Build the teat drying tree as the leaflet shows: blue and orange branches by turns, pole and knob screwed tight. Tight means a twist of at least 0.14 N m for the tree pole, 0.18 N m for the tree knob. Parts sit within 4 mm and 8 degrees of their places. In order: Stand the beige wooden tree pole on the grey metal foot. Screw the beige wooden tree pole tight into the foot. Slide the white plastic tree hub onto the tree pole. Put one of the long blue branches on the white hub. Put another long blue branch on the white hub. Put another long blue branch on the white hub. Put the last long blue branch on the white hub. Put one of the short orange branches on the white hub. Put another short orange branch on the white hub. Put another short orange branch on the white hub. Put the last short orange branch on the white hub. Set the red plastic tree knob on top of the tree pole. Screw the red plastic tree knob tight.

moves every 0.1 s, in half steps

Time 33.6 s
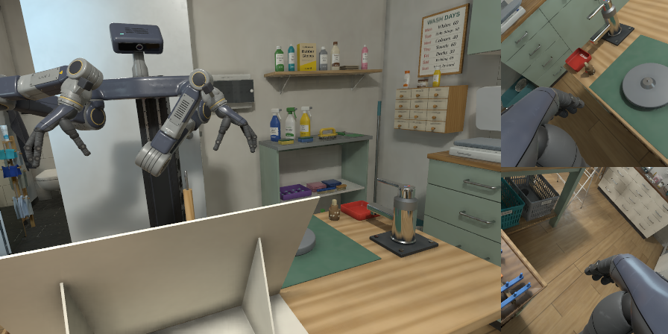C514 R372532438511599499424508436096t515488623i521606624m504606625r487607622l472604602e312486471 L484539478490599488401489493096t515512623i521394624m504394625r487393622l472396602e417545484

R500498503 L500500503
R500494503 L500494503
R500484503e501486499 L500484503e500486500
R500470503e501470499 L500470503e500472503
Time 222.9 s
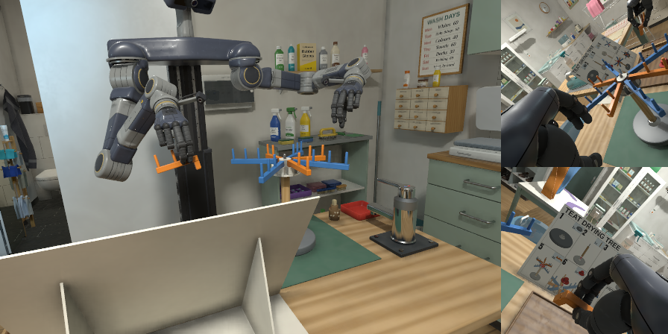C514 R460533421516596476532472410007t515536624i524558625m507558625r490542556l478541551e387547474 L567522470483594470547535581040t515481625i524426625m506426625r490460566l479461559e562489576

R594468525504502504500
R600480525507502510500
R602490527508502514500e600440433
R603494528510502516500e604438452
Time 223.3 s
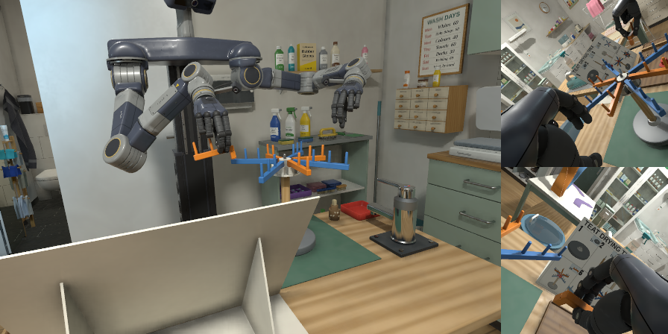C514 R483530426507598481533480408007t515536624i524558625m507558625r490542556l478541551e406535455 L567522470483594470547535581040t515481625i524426625m506426625r490460566l479461559e562489576

R603496525511502517500e609438472
R602498527513502519500e608440490
R592504525511502517500e596446504
R578512522507500513500e576458512
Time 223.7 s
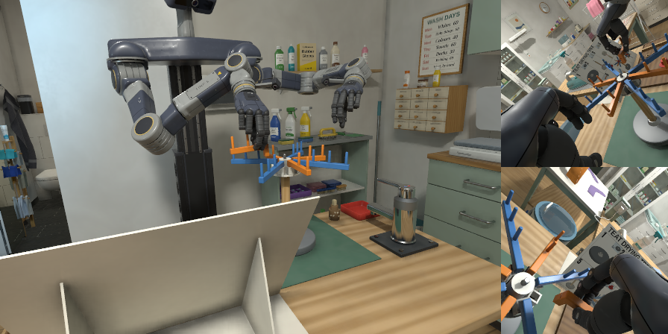C514 R504530432492599490533493406007t515536624i524558625m507558625r490542556l478541551e429522452 L567522470483594470547535581040t515481625i524426625m506426625r490460566l479461559e562488576

R545522512504500507500
R516524504
R497516500
hold
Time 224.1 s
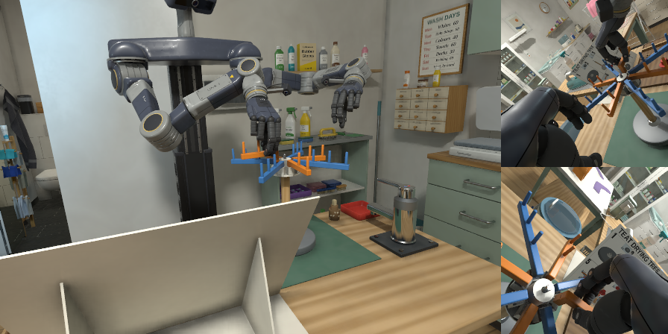C514 R508534433490599491533495406007t515536624i524558625m507558625r490542556l478541551e434520454 L567522470483594470547535581040t515481625i524426625m506426625r490460566l479461559e562488576

R497500500
hold
hold
R497502503500502500500
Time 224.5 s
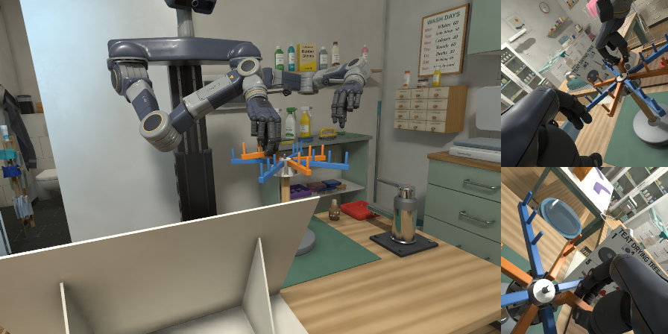C514 R508535433491599491533494406007t515536624i524558625m507558625r490542556l478541551e434520454 L567522470483594470547535581040t515481625i524426625m506426625r490460566l479461559e562488576

R497504503500504503500
R496506501500504503500
R496504501
R497504503
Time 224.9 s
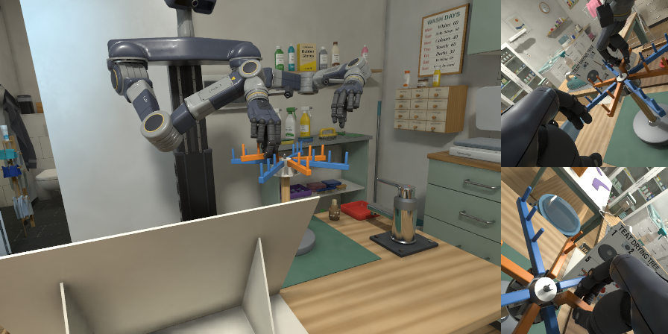C514 R508536433489599491531495405007t515536624i524558625m507558625r490542556l478541551e435521455 L567522470483594470547535581040t515481625i524426625m506426625r490460566l479461559e562488576

R497504503
R496506501
R497508500
hold
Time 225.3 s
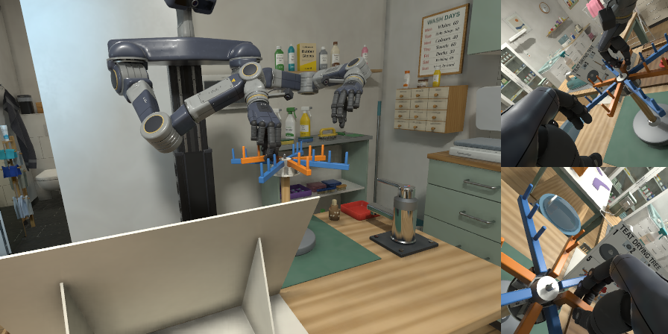C514 R508538433489599491531495405007t515536624i524558625m507558625r490542556l478541551e434521455 L567522470483594470547535581040t515481625i524426625m506426625r490460566l479461559e562488576

hold
hold
R496504504
R494512503
R497514497501490499500
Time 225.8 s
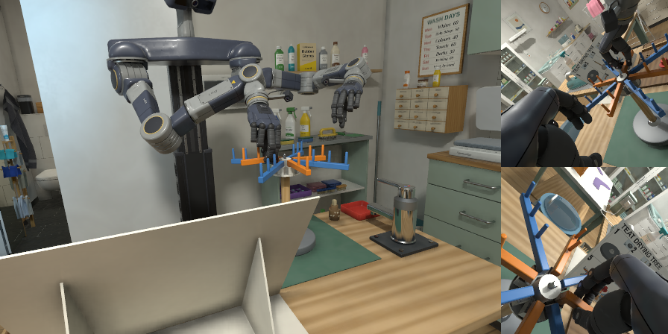C514 R508539433489599491531495405007t515536624i524558625m507558625r490542556l478541551e434522456 L567522470483594470547535581040t515481625i524426625m506426625r490460566l479461559e562488576

R499512493501480499500
R502508490499472499500
R503502489499466499500
R504498487500464500500
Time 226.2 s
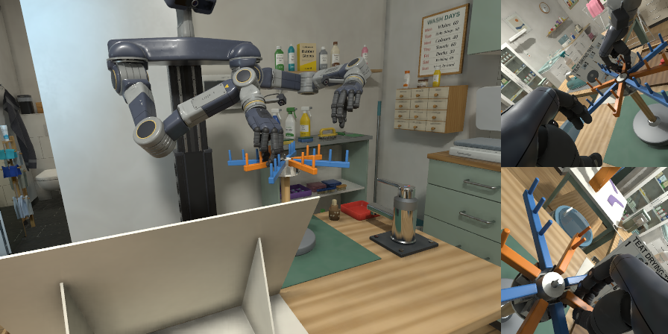C514 R509541431492599489549495413007t515536624i524558625m507558625r490542556l478541551e429525454 L567522470483594470547535581040t515481625i524426625m506426625r490460566l479461559e562488576

R506498489500464500500t503519493i498491497m498490495r500501500l500501500
R506498489501464499500
R506498489500464497500e476498487
R509498489499464499500
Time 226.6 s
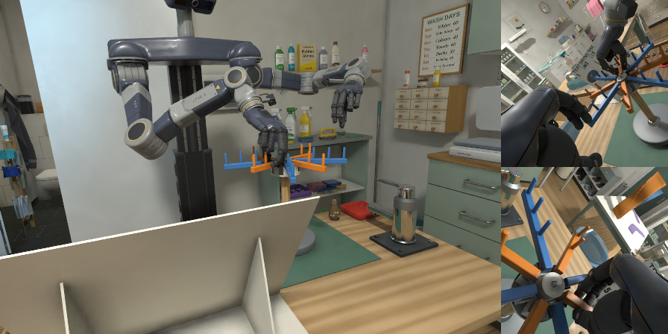C514 R511541428495599488571495430007t515536624i523558625m505558625r490543556l478542551e423525452 L567522470483594470547535581040t515481625i524426625m506426625r490460566l479461559e562488576

R509498492500464500500
R509498492501464499500
R509498492500466497500
R510498493499468499500
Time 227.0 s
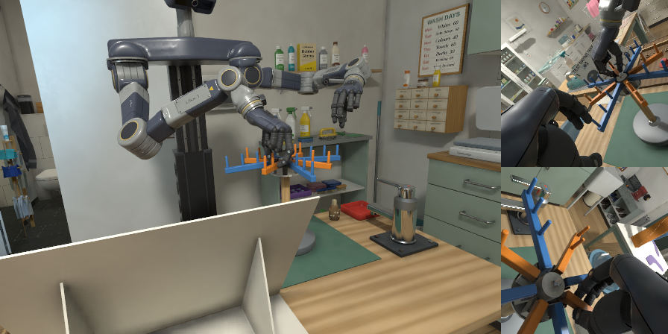C514 R514541426499599487587495452007t515536624i523558625m505558625r490543556l478542551e420524450 L567522470483594470547535581040t515481625i524426625m506426625r490460566l479461559e562488576

R509498494500472500500
R503498497500484500500
hold
hold
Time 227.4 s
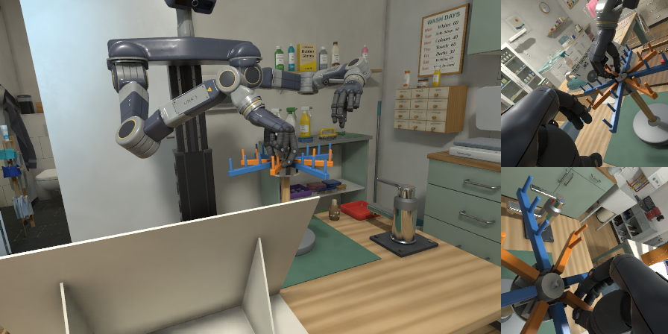C514 R516541425500599487593495464007t515536624i523558625m505558625r490543556l478542551e420523449 L567522470483594470547535581040t515481625i524426625m506426625r490460566l479461559e562488576

Rt501514495i499493497m500493497
R497498500500500500500t500505498i500497499m500498499
Rt500499500i500501500m500501500
Rt500498500i500502500m500502500
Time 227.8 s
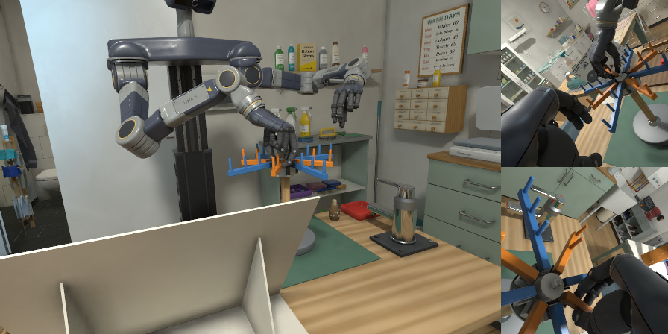C514 R516541425500599487593495464010t514534624i523559625m505559625r490543556l478542551e420523449 L567522470483594470547535581040t515481625i524426625m506426625r490460566l479461559e562488576

Rt500497500i500504500m500503500
Rt500496500i500505500m500504500
Rt500488500i500512500m500512500r500498503l501498502
Rt501487500i500512500m500512500r500497504l500499503
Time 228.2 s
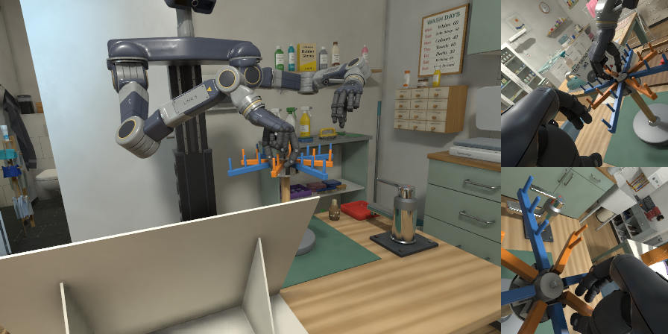C514 R515541425500599487593495464026t514526624i523568625m505568625r490542558l478541552e420523449 L567522470483594470547535581040t515481625i524426625m506426625r490460566l479461559e562488576

Rm501509500r500498506l501498505
Ri500505500l500499503
Rl500500502
Rm500501500r500500502l500500502
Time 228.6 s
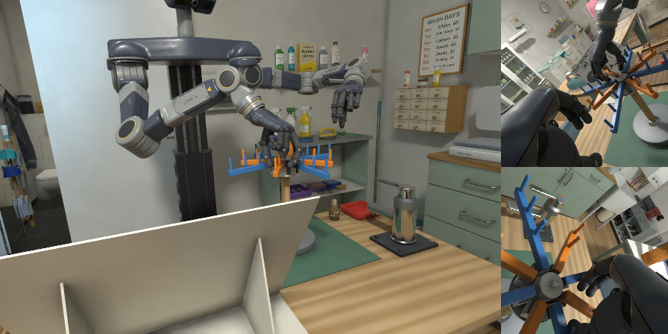C514 R515541425500599487593495464039t515520624i523574625m506574625r490540563l478540556e420523449 L567522470483594470547535581040t515481625i524426625m506426625r490460566l479461559e562488576

R497498503r500500502
R497490503i501502500r500500502
R497476503t500498500r500500502l501500502
R496452501499502496500t500499500i500500501r500500502
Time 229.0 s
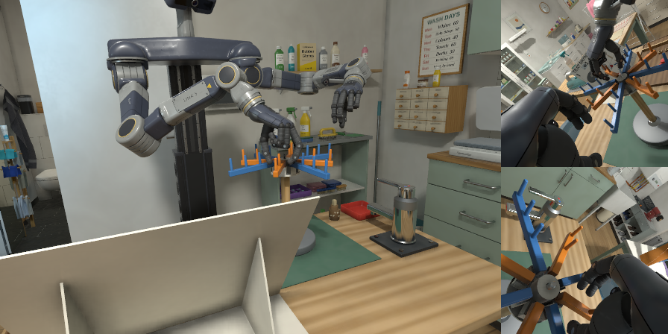C514 R515537425500599487593495464041t515519624i524575625m506575625r490540565l478539559e421522448 L567522470483594470547535581040t515481625i524426625m506426625r490460566l479461559e562488576

R489436500497506491500i500499500
R458442497494508489500t500501500e470500490
R425460495493510484500e441524496
R403482492493512484500
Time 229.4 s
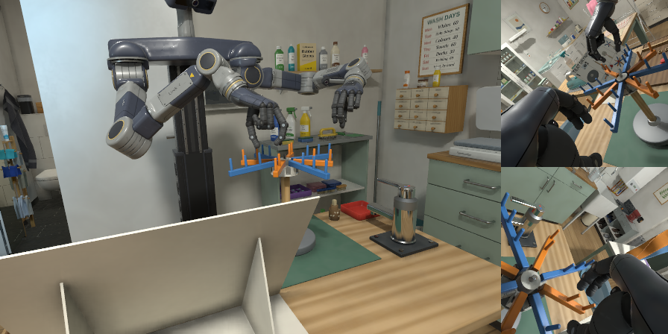C514 R505527424509598482589484458040t515519624i524574625m506575625r490540566l479540559e414523447 L567522470483594470547535581040t515481625i524426625m506426625r490460566l479461559e562488576

R394496489495510486500
R393504490496510487500
R394508492496510487500
R397514489496510490500
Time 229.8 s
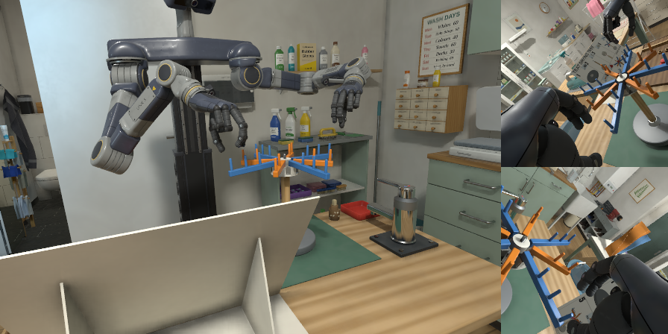C514 R483527421518596477583473452040t515519624i524574625m506575625r490540566l479540559e397536456 L567522470483594470547535581040t515481625i524426625m506426625r490460566l479461559e562489576

R400526486499510493500
R410546485504510499500e450542572
R424566482508512503500e464534569
R438580482513512507500
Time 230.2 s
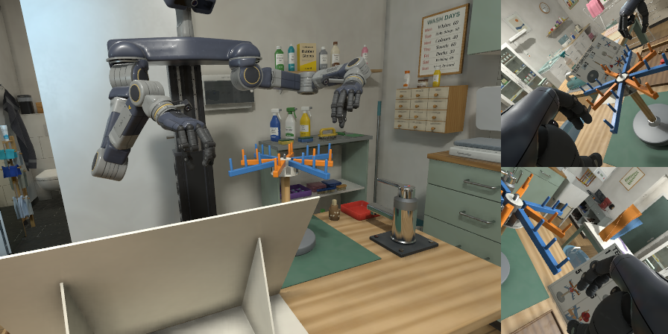C514 R465539418517596479579474444040t515519624i524574625m506575625r490540566l479540559e386546472 L567522470483594470547535581040t515481625i524426625m506426625r490460566l479461559e562488576

R448586484515510510500
R452588482514510511500
R452588482514510511500
R452588482515510510500
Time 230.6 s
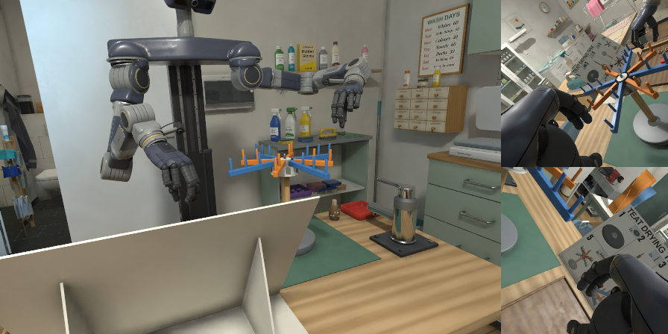C514 R454559414508599489576487436040t515519624i524574625m506575625r490540566l479540559e385550483 L567522470483594470547535581040t515481625i524426625m506426625r490460566l479461559e562489576

R449588482515512510500
R452586482513510510500
R456582484511508509500
R462576487508506506500
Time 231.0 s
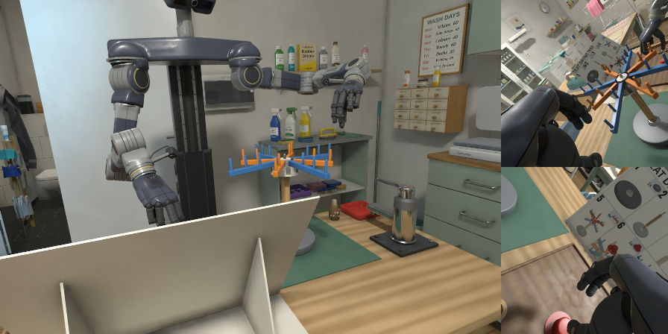C514 R444577410501600499572499430040t515519624i524574625m506575625r490540566l479540559e386552489 L567522470483594470547535581040t515481625i524426625m506426625r490460566l479461559e562488576

R469568491504504504500
R477550494
R486530497
R492514500
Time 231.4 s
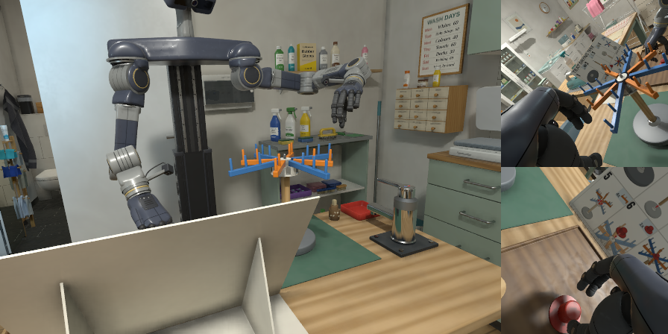C514 R440587409500600500571500429040t515519624i524574625m506575625r490540566l479540559e387553493 L567522470483594470547535581040t515481625i524426625m506426625r490460566l479461559e562488576

hold
hold
hold
R497506500
R497514500
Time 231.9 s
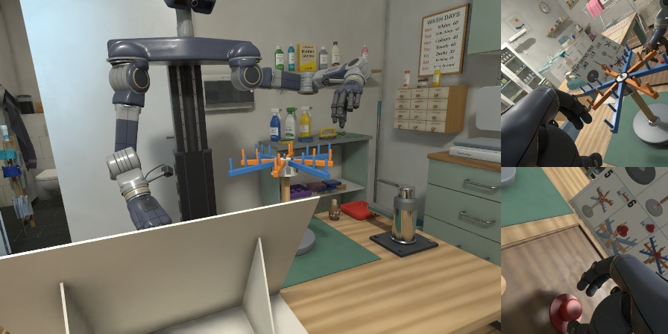C514 R440589409499600500571500429040t515519624i524574625m506575625r490540566l479540559e387553493 L567522470483594470547535581040t515481625i524426625m506426625r490460566l479461559e562488576

R496524501
R496530501
R497528503
R499518501
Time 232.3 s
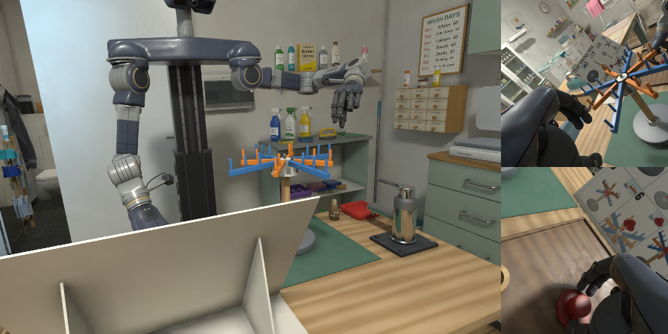C514 R440594409500600500571500429040t515519624i524574625m506575625r490540566l479540559e388554495 L567522470483594470547535581040t515481625i524426625m506426625r490460566l479461559e562488576

R497508500
hold
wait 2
Rt500504500i500496500m500496500
hold
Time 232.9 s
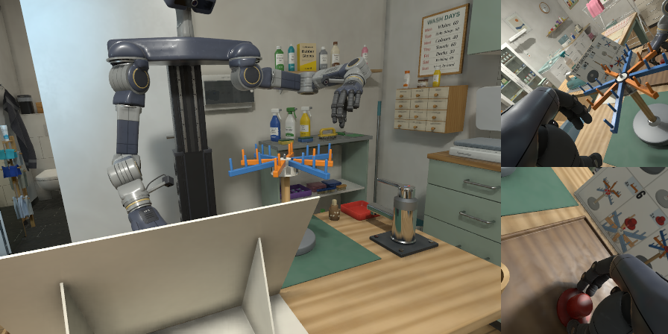C514 R440595409500600500571500429038t515520624i524573625m506574625r490540566l479540559e388554495 L567522470483594470547535581040t515481625i524426625m506426625r490460566l479461559e562488576

Rt500504500i500496500m500496500
Rt500504500i500496500m500496500
Ri500496500m500496500
Rt500503500i500496500m500496500
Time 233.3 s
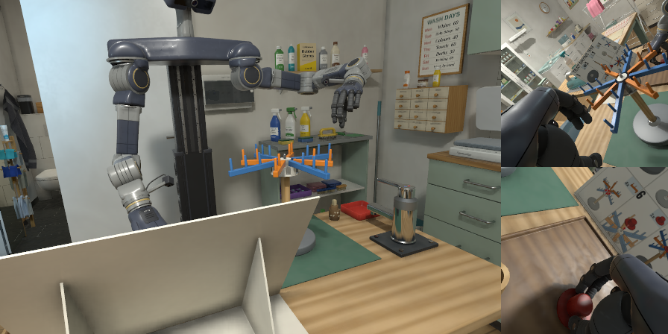C514 R440595409500600500571500429028t515525624i524568625m506568625r490540566l479540559e388554495 L567522470483594470547535581040t515481625i524426625m506426625r490460566l479461559e562488576

Rt500504500i500496500m500496500
Ri500496500m500496500
Rt500501500i499500500m501500500
Rt500506498i499498499m500498499r500500499l500500499
Rt501513497i499495499m500495498r500500497l500500497
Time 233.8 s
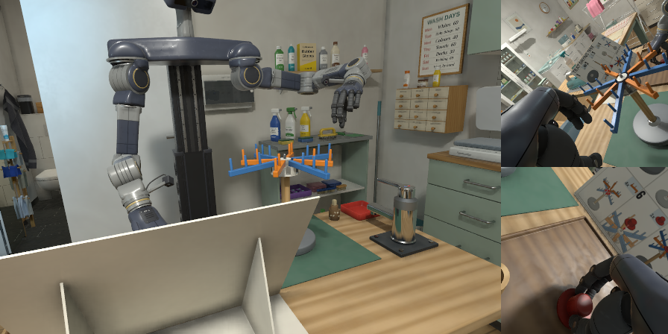C514 R440595409500600500571500429024t515527624i524566625m506566625r490540566l479540559e388554495 L567522470483594470547535581040t515481625i524426625m506426625r490460566l479461559e562488576

Rt501516496i499493498m499493497
R499492501t501514496r500500497
R499482501t501515496i499491498m500492497r500500497l501501498e490498490
R497462500l501501498
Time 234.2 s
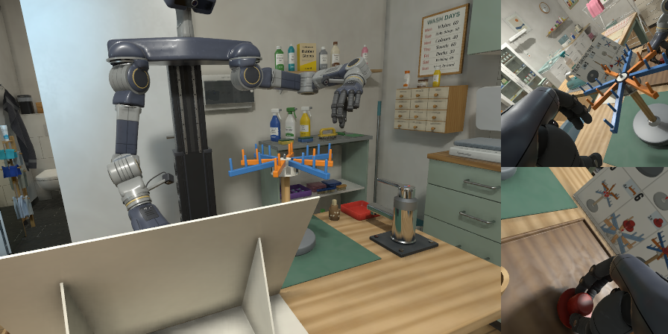C514 R440592409499600500571500429022t515528624i524565625m506565625r490540562l479540556e387554495 L567522470483594470547535581040t515481625i524426625m506426625r490460566l479461559e562489576

R497440500r500500497l501501498
R504422504499496499500l500500498
R513408507496488499500r500501497l500500498
R521406510492478497500
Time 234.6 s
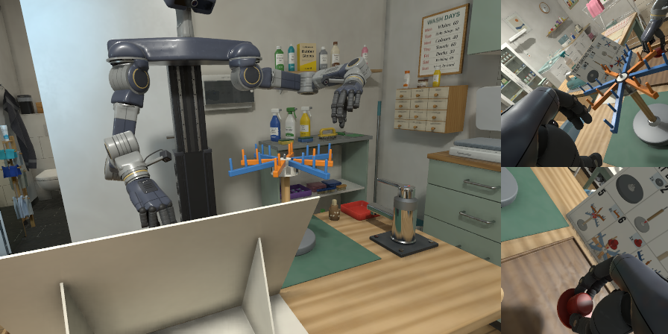C514 R442575410500600497575498434022t515528624i524565626m506565625r490541559l479541553e385552490 L567522470483594470547535581040t515481625i524426625m506426625r490460566l479461559e562489576

R531414515490472496500r500501498l500501498
R534422517487468496500
R534424517487466496500r500501498
R534424517487466496500e484476449
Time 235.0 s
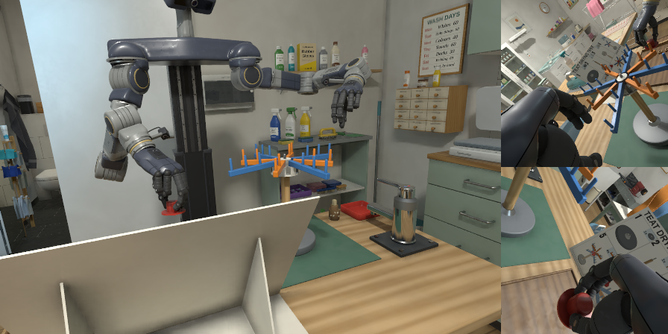C514 R450557413505599488589490455022t515528624i524565626m506565625r490542557l478542551e382549481 L567522470483594470547535581040t515481625i524426625m506426625r490460566l479461559e562489576

R535426516487468496500e484472446
R534426515487468496500
R532426516486468494500
R534426517486466494500
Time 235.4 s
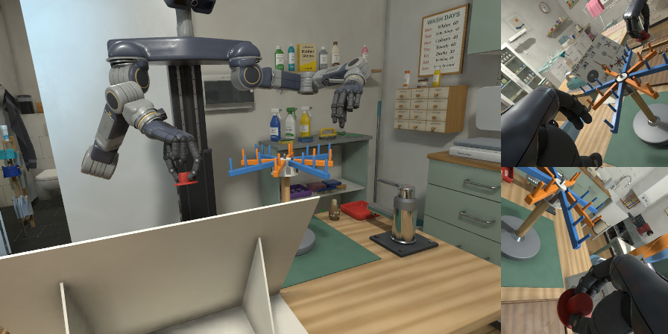C514 R458541416512597480596484479022t515528624i524565626m506565625r490542556l478542551e380543469 L567522470483594470547535581040t515481625i524426625m506426625r490460566l479461559e562488576

R535426516487466496500
R538432516489468497500
R545442518492466500500
R553452520496466501500
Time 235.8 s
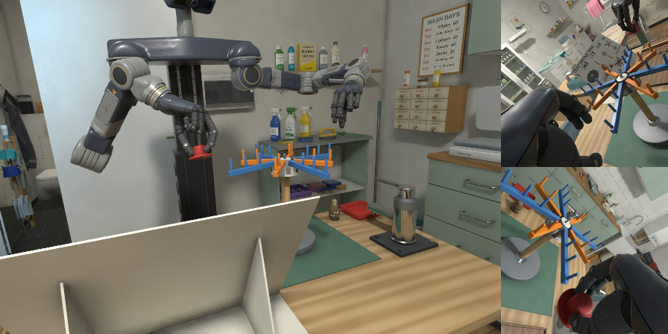C514 R469527419518595477598483506022t515528624i524565626m506565625r490542556l478542551e382534456 L567522470483594470547535581040t515481625i524426625m506426625r490460566l479461559e562488576

R559464523499466504500
R562476523501466507500
R565486523504466510500
R568492523507466510500
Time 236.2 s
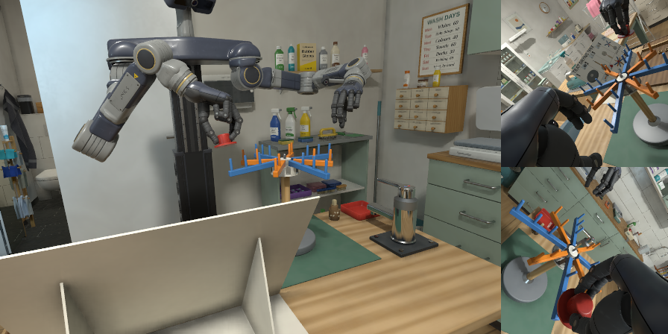C514 R483523424517597483594489531022t515528624i524565626m506565625r490542556l478542551e393523445 L567522470483594470547535581040t515481625i524426625m506426625r490460566l479461559e562488576

R569496525507468510500
R569498525506468511500e568448473
R568500526506468511500
R566498525506468511500
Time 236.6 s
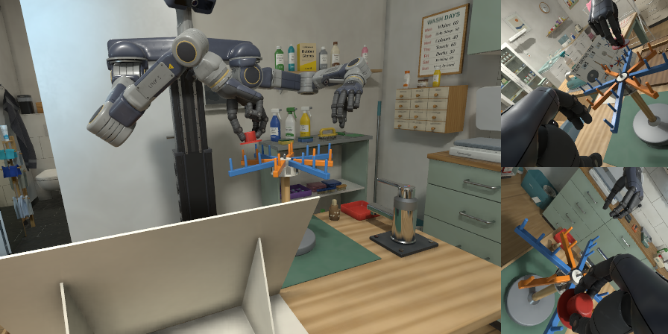C514 R499523430511599492585495553022t515528624i524565626m506565625r490542556l478542551e408513439 L567522470483594470547535581040t515481625i524426625m506426625r490460566l479461559e562488576

R568498523506466511500
R569498525506466511500
R570498526506468511500
R562508523506472509500
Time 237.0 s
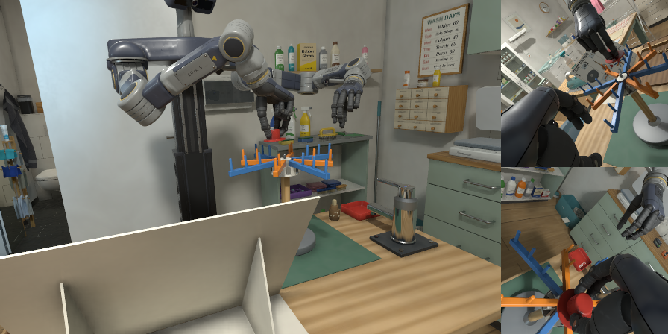C514 R515523435503600498569499573022t515528624i524565626m506565625r490542556l478542551e429500441 L567522470483594470547535581040t515481625i524426625m506426625r490460566l479461559e562488576

R546526519504480507500
R525536512503488506500
R507532504
R497522500
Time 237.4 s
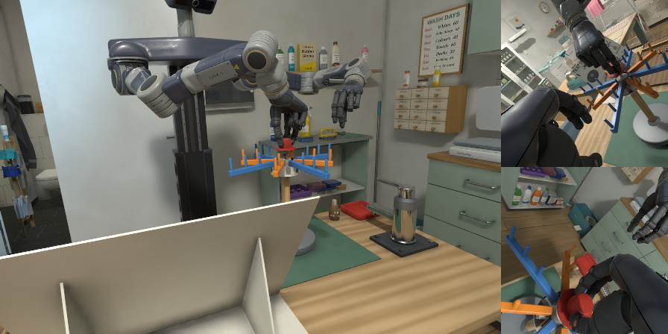C514 R520530437499600501563500578022t515528624i524565626m506565625r490542556l478542551e439496446 L567522470483594470547535581040t515481625i524426625m506426625r490460566l479461559e562488576

R494510500499500499500
R496500501
hold
hold
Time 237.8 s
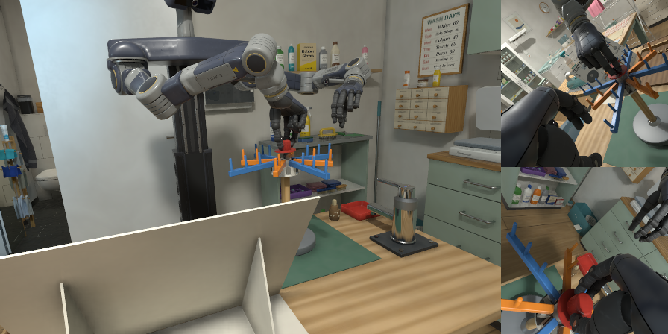C514 R520531437500600500563500578022t515528624i524565626m506565625r490542556l478542551e439497446 L567522470483594470547535581040t515481625i524426625m506426625r490460566l479461559e562488576

R496502501504500501500
R496506501507500502500
R496506501504500501500
R496504501501500501500
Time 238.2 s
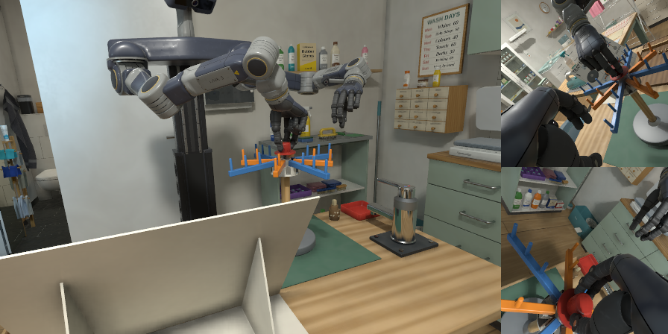C514 R520532437499600504563498578022t515528624i524565626m506565625r490542556l478542551e440496446 L567522470483594470547535581040t515481625i524426625m506426625r490460566l479461559e562488576

R496504501
R497504503
R497506503
R496506501
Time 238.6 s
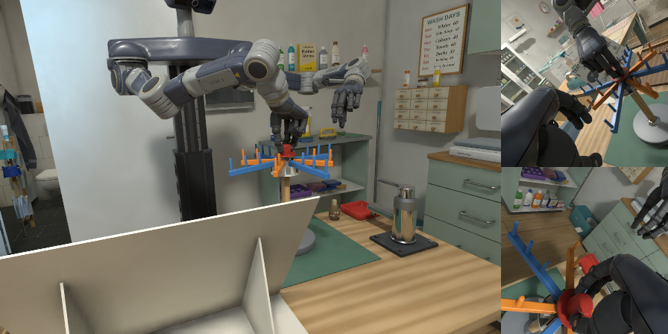C514 R520533437498600504563498578022t515528624i524565626m506565625r490542556l478542551e440497447 L567522470483594470547535581040t515481625i524426625m506426625r490460566l479461559e562488576

R496506501
R496506501
hold
R497500503
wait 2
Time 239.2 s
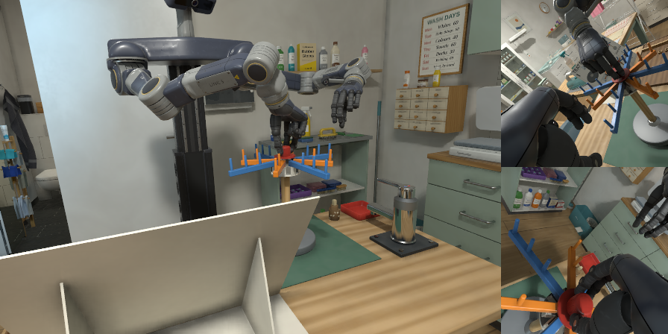C514 R520534437498600504563498578022t515528624i524565626m506565625r490542556l478542551e440497447 L567522470483594470547535581040t515481625i524426625m506426625r490460566l479461559e562488576

R497500503496514499500
R496500504492532497500e458532480
R496500504494556497500t502515496i499492497m499494498r500501499
R497500503499580499500
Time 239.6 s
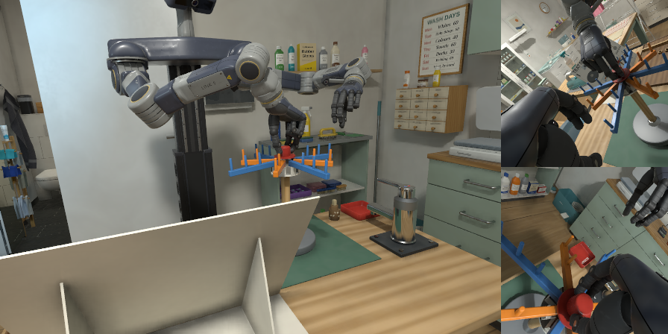C514 R520534437500600500579500561022t515528624i524564625m506565625r490542556l478542551e432504443 L567522470483594470547535581040t515481625i524426625m506426625r490460566l479461559e562488576

R497500503500590500500
R497500503500592500500
R497498503500594500500
R497498503500594500500e490512501
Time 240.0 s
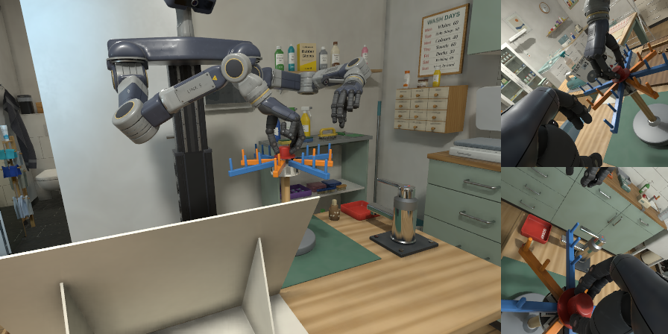C514 R519534437499600500600501496022t515528624i524564625m506565625r490543556l478542551e422512443 L567522470483594470547535581040t515481625i524426625m506426625r490460566l479461559e562488576

R497500503500592500500
R499500501500592500500
R499498501500594500500
R497498503500592500500e555484519
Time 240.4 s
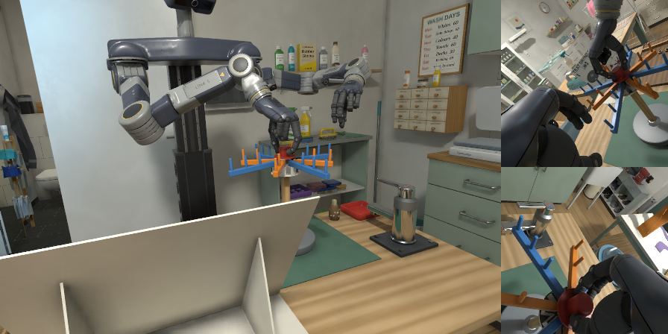C514 R520534437500600500574500433022t515528624i524564625m506565625r490543556l478542551e427513445 L567522470483594470547535581040t515481625i524426625m506426625r490460566l479461559e562488576

R497498503500580500500
R499498501499562501500
R497498503500536503500
R496498501
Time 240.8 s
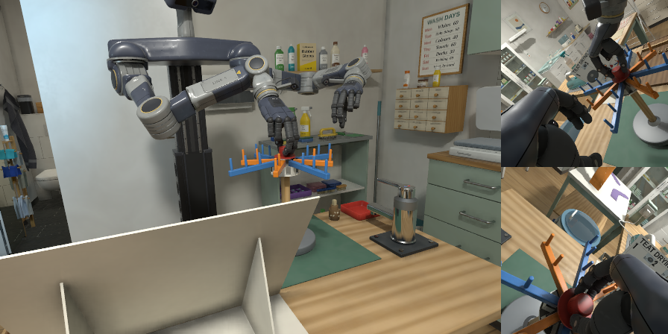C514 R520534437501600500537500407022t514528624i524564625m506565625r490543556l478542551e436510449 L567522470483594470547535581040t515481625i524426625m506426625r490460566l479461559e562488576

Rt504515496i498492498
R496498501500500500500
hold
hold
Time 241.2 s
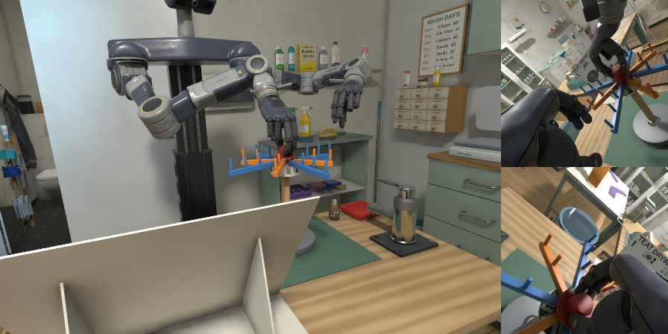C514 R520534437500600500537500407022t516528624i524565625m506565625r490543556l478542551e436510449 L567522470483594470547535581040t515481625i524426625m506426625r490460566l479461559e562488576

Le499524496
Le497554486
Le495570480
Le492572474
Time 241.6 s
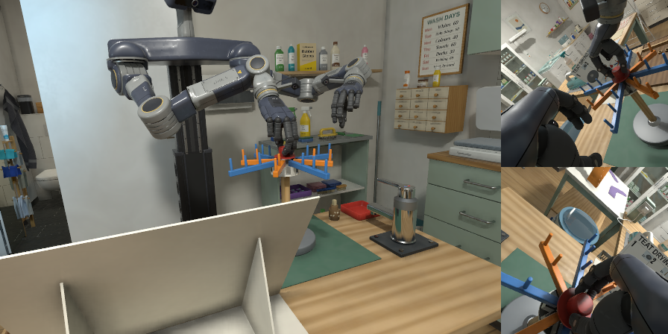C514 R520534437500600500537500407022t516528624i524565625m506565625r490543556l478542551e436510449 L567522470483594470547535581040t515481625i524426625m506426625r490460566l479461559e561498574

Le490570470
Le488568464
Le486564460
Le485560456
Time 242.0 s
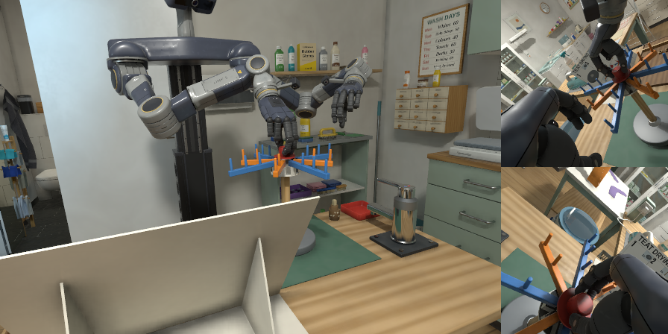C514 R520534437500600500537500407022t516528624i524565625m506565625r490543556l478542551e436510449 L567522470482594470547535581040t515481625i524426625m506426625r490460566l479461559e558513568

L499498501501500499500e485556453
Le485550450
Rt501512497i499493498m500495499 L496498501501496501500t500499500e482546453
Rt500505499i500497499m500498499 L496498501507464510500t500495499i500502500m500502500r500500499e472544483
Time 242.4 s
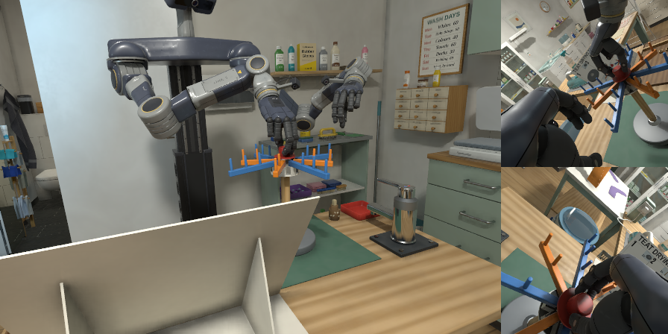C514 R520534437500600500537500407022t516528624i524565625m506565625r490543556l478542551e436510449 L567522470482594470546535582039t515480625i524426625m506426625r490460566l479461559e554525558

Rt500499500i500501500m500501500 L497498503515428521500t500499500i500501500m500501500r499500500
R497488503t500498500i500502500m500502500 L497498503515412527500i500501500r499500500
R497476503t500497500i500503500m500503500 L496498501515410527500r500500501e466530511
R496456501499498499500t500496500i500504500m500504500 L496498501517408528500r501500500
